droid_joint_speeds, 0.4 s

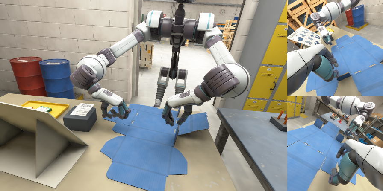R joints 82 32 -50 64 98 -80 -74, 831 -178 59, 0 13 -99, -2 99 13, 28, tips 24 25 133, 25 91 135, 8 54 93. L joints 84 23 -42 65 83 -91 -56, 830 102 121, -12 -1 -99, -5 100 0, 11, tips 21 -41 153, 30 -73 154, 6 -72 154. Torso joints 460. Base. Camera 1394 99 498, -87 -23 -44, -28 96 6

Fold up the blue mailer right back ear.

[0.00, 0.00, 0.00, 0.00, 0.00, 0.00, 0.00, 0.77, 0.000, 0.000, 0.000, 0.000, 0.000, 0.000, 0.000, 0.000, 0.000, -0.14, 0.09, 0.02, 0.40, -0.10, 0.13, 0.35, 0.78, 0.000, 0.018, 0.001, 0.000, -0.016, 0.000, 0.000, -0.019, 0.000, 0.000, 0.000, 0.000, 0.000]
